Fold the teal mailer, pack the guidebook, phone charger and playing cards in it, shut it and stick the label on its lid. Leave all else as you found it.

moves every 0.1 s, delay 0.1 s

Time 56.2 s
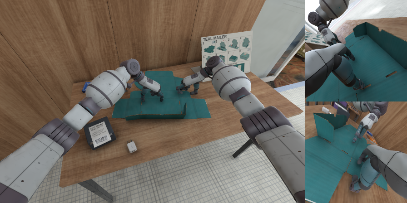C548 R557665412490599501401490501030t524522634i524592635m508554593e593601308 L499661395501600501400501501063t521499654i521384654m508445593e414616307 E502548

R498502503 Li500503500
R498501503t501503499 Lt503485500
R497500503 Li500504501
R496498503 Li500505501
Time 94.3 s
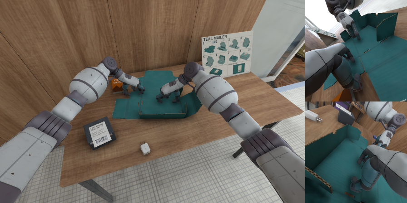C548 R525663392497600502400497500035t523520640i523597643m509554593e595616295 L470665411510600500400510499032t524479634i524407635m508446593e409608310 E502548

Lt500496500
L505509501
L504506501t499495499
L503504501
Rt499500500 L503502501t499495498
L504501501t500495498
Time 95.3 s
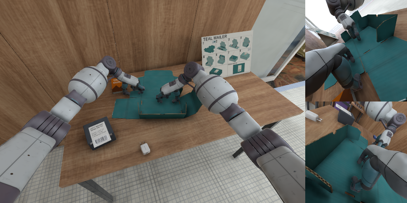C548 R524663392497600501400497500035t522520640i523598643m509554593e595616294 L470664411511599500401511499031t524478635i524407635m508446593e408608310 E502548

L511492501
L512490501500501501500t500494496
L514489501499501501500t500493496
L516488501
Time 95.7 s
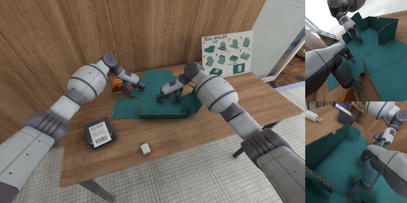C548 R525663392497600502400497500035t522520640i523598643m509554593e596616295 L471659411509600501400509499031t524478635i524407635m508446593e407607310 E502548

L517488501499500495500t500493496e501498502
L518488501499500491500
Ri498517503 L519491501499501488500
L520494501500501488500
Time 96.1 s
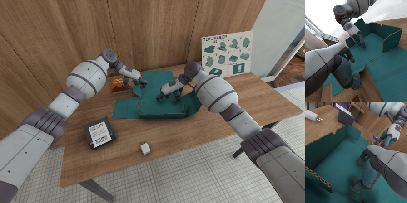C548 R524663392497600502400497500035t522520640i523598643m509554593e595616295 L474652411513599500401513499027t524474631i524407635m508446593e407606311 E502548

Rt500499501 L519496502500500488500t501499501
L518497502499500488500t501501503
L518499502499500488500t501503505
Rt500498501 L518501502499500491500t501504504
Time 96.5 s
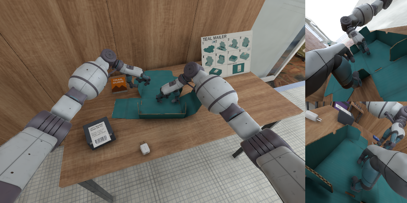C548 R524663392497600502400497500035t522521640i522599644m509554593e595616295 L483647411530595500405530500024t523470629i524407635m508446593e409608310 E502548

Ri498516503 L518505502499500499500t501506505
L519510503499500505500t501507505
Rt500498501 L519515504499500507500t502508505
Ri498515503 L518520506499500505500t501509505
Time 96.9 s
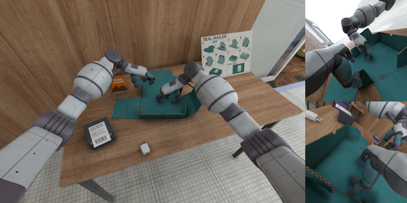C548 R524663392497600502400497500035t522521640i522598644m509554593e595616295 L490647411530595500405530500027t524474633i524407635m508446593e413609311 E502548

Rt500497501 L519515508500500504500t501505502
L520512509500500504500
L520513508t500500499
L520515508
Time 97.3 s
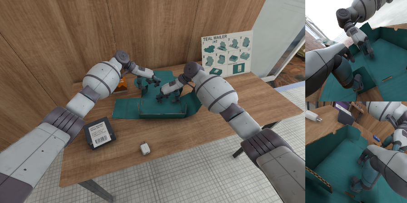C548 R524663392497600502400497500035t522520640i523598644m509554593e595616295 L498652413524597500403524500034t525481637i524407635m508446593e420608314 E502548

L519520506t499498498
L517520504t499498498
L510515502t499498499
L500505502t500498499
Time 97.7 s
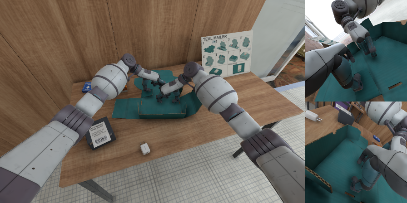C548 R524663392497600502400497500035t522520640i523598644m509554593e595616295 L505659414524597499403524500032t525479634i524407635m508446593e427608316 E502548

L490493503
L483486501t500498499
L480486499
Ri498515502 L479491496500500499500e478501494
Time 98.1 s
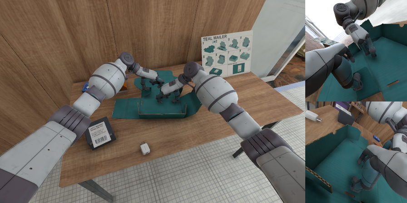C548 R524663392497600502400497500035t522520640i523598644m509554593e595616295 L501654414524597500403524500029t524476633i524407635m508446593e425608315 E502548

L478495496500500497500t500500501e478503492
L477497496499500496500t500501501
L478501497499500495500
L479500498
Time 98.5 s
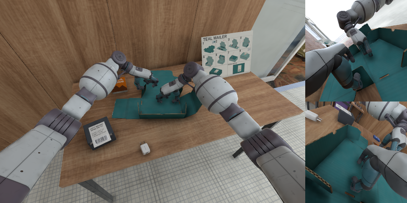C548 R524663392497600502400497500035t522520640i523598643m509554593e595616295 L492651411527596500404527499029t524476634i524407635m508446593e416609312 E502548

Rt499498500 L479491499499500504500
L477481498499500512500
L470477493500500516500
Ri498515503 L462486484499501514500
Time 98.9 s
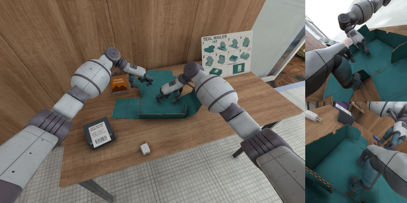C549 R524663392497600501400497500036t522520639i523598643m509554593e595616295 L483645410519598500402519499030t524477634i524407635m508446593e410607311 E502548

Rt499499500 L456501475499501508500
L453515470
L453522467499500499500e456513464
Rt500499501 L454521467
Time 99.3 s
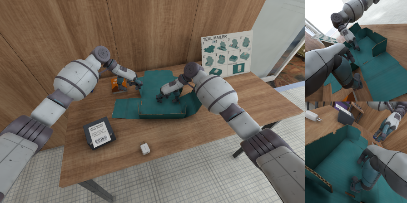C549 R524663392497600501400497500036t522520639i523598643m509554593e595616294 L465645399509600501400509500030t524477634i524407635m508446593e394607304 E502548

L455523467498500498500
Rt500500501 L459526470
Rt499500500 L472532480
Rt500499500 L485535490
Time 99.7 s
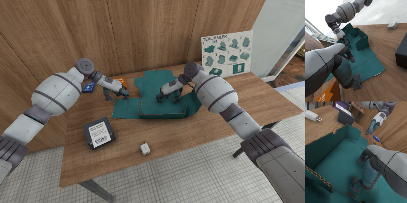C548 R524663392497600502400497500036t522520639i523598643m509554593e595616295 L448654385511599500401511500030t524477634i524407635m508446593e378611289 E502548

L496531497
L499522501
Rt500501500i498514504 L501516502500500500500
Rt500500501 L500513503
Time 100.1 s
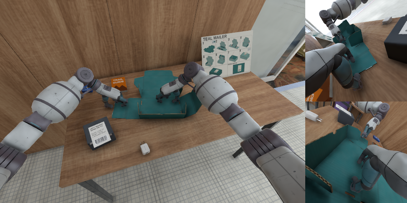C549 R524663392496600501400496500036t522520639i523598643m509554593e595616294 L446664383511599500401511500030t524477634i524407635m508446593e377615284 E502548

L502511502
L505510502
L508509502
L510509502
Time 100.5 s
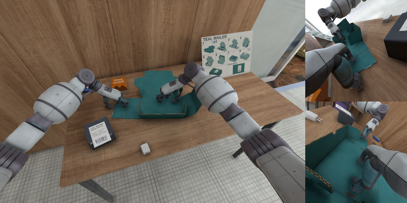C548 R524663392496600502400496500035t522520640i523597644m509554593e595616295 L447665384511599500401511500029t524476633i524407635m508446593e378615285 E502548

L511509502
L510509502
Ri498515503 L509509501t499499501
L508510501t499498501
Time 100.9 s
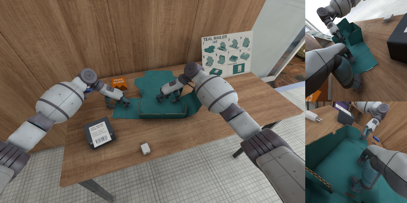C548 R524663392497600502400497500035t522520640i523597644m509554593e595616295 L449665384509600501400509500032t525479634i524407635m508446593e380616286 E502548

hold
Lt499497500
Rt501499500 Lt499496500
L505508502
Ri498516502 L503505502t499495499
Rt501500500 L502503502
L503502502t498495499
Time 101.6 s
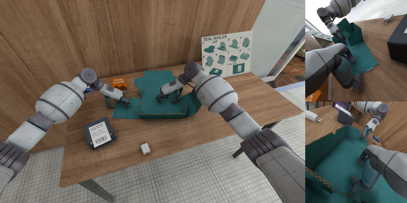C548 R524663392496600502400496500035t522520639i523597644m509554593e595616295 L449665384509600500400509499032t525479635i524407635m508446593e379615285 E502548

L504500502
L506499502t498495498
L507497502
L509494502500501500500
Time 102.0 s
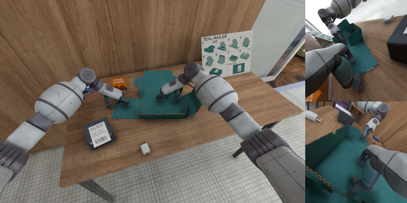C549 R524663392497600501400497500035t522521639i523598643m509554593e595616294 L449664383510599500401510500031t524478635i524407635m508446593e379615285 E502548

Ri498515503 L510491502t499494497
L512490502499500501500
L513489502t498492496
L515488502t498492495
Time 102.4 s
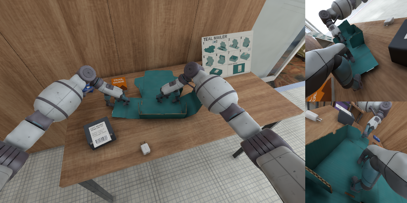C548 R524663392497600502400497500035t522520639i523598643m509554593e595616295 L449661384510600500400510500032t524479636i524407635m508446593e379614286 E502548

L516487502500501497500t498491495e501497504
L518487502500501493500t498491495
L519488502500501490500t498491495
L518490502499501488500
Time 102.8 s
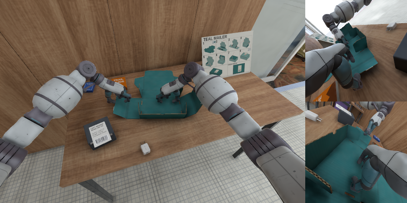C548 R524663392497600502400497500035t522520639i523598643m509554593e595616295 L453653384512599500401512499029t524476632i524407635m508446593e378613287 E502548

L518492502499501488500t499496499
Ri498515504 L518493502499500488500t499499501
Rt500499500 L517493502500500489500t500501502
L517496502500500489500t500502503
